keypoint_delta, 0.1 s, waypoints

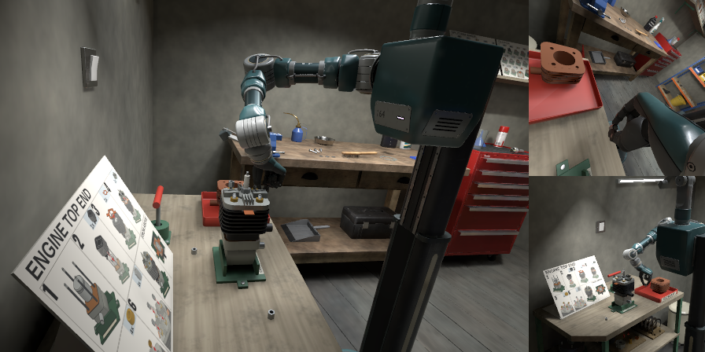R 32 317 814, 0 100 0, 55 0 84, 1, tips 15 35 123, 16 58 125, 7 45 63, -10 43 56, -22 41 51. Base. Camera 1265, 4 30 95, 99 -12 0

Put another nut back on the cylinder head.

R491441471512501501489501499t502512496i502488496m500500500r500501500l500500500 B500500500
